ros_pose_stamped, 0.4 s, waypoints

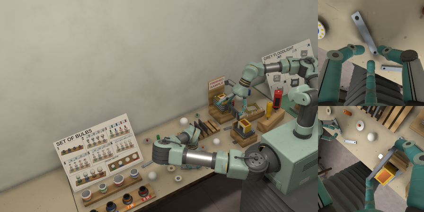R 516 -38 221, 1 50 -87, 0 -87 -50, 137, tips 0 -112 126, 53 26 148, -53 26 148. L 413 282 36, 0 0 -100, 90 -43 0, 29, tips 0 22 146, 19 -11 146, -19 -11 146. Base. Camera -520 795 1344, 72 -28 -63, -44 -89 -12
right_pose: {position: {x: 0.5159, y: -0.0380, z: 0.2211}, orientation: {x: -0.966, y: 0.003, z: -0.005, w: 0.259}}
right_gripper: {position: 0.1374}
right_thumb: {thumb_x: 0.0000, thumb_y: -0.1120, thumb_z: 0.1263}
right_index: {index_x: 0.0533, index_y: 0.0255, index_z: 0.1480}
right_middle: {middle_x: -0.0531, middle_y: 0.0259, middle_z: 0.1480}
left_pose: {position: {x: 0.4134, y: 0.2818, z: 0.0359}, orientation: {x: 0.847, y: 0.532, z: -0.002, w: 0.001}}
left_gripper: {position: 0.0290}
left_thumb: {thumb_x: 0.0000, thumb_y: 0.0224, thumb_z: 0.1463}
left_index: {index_x: 0.0195, index_y: -0.0112, index_z: 0.1463}
left_middle: {middle_x: -0.0195, middle_y: -0.0115, middle_z: 0.1461}
base: {forward: 0.0000, left: 0.0000, turn_left: 0.000}

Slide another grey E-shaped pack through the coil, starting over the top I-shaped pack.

right_pose: {position: {x: 0.4460, y: -0.1027, z: 0.2033}, orientation: {x: -0.966, y: 0.002, z: 0.000, w: 0.258}}
right_gripper: {position: 0.1225}
right_thumb: {thumb_x: 0.0000, thumb_y: -0.1122, thumb_z: 0.1268}
right_index: {index_x: 0.0315, index_y: 0.0200, index_z: 0.1480}
right_middle: {middle_x: -0.0316, middle_y: 0.0200, middle_z: 0.1480}
left_pose: {position: {x: 0.4135, y: 0.2813, z: 0.0360}, orientation: {x: 0.847, y: 0.532, z: -0.002, w: 0.000}}
left_gripper: {position: 0.0295}
left_thumb: {thumb_x: 0.0000, thumb_y: 0.0226, thumb_z: 0.1463}
left_index: {index_x: 0.0195, index_y: -0.0117, index_z: 0.1462}
left_middle: {middle_x: -0.0197, middle_y: -0.0117, middle_z: 0.1462}
base: {forward: 0.0000, left: 0.0001, turn_left: 0.000}
